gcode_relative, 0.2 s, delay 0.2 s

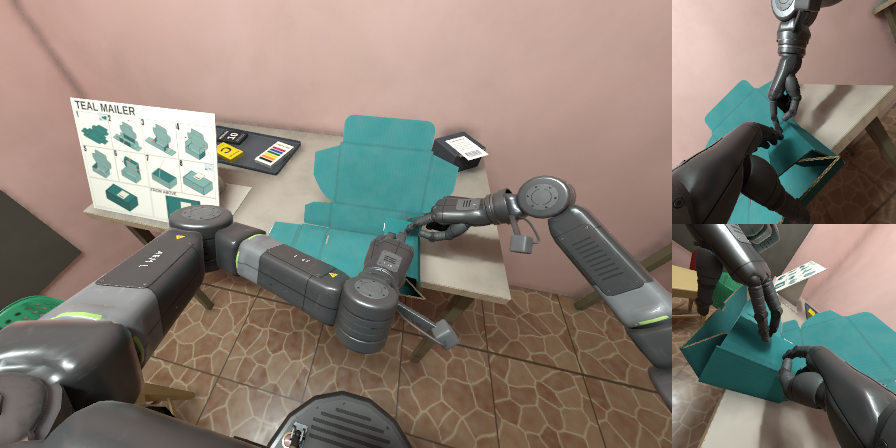R 502 -102 876, 3 16 -99, 22 96 17, 0, tips 33 78 95, 29 109 122, 6 40 64, -10 38 58, -22 38 55. L 391 -22 886, 34 -2 -94, -92 21 -34, 96, tips 15 12 123, 21 -106 124, 4 -106 125, -12 -107 121, -28 -103 103. Base. Head 14 46. Camera 99 19 1355, 63 17 -76, 24 -97 -2

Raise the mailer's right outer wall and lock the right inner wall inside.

T1 G91 G1 X-0.1 Y0.5 Z13.1 A2.0 B0.5 C-0.5 S0.0
T2 G91 G1 X0.6 Y-0.4 Z-0.7
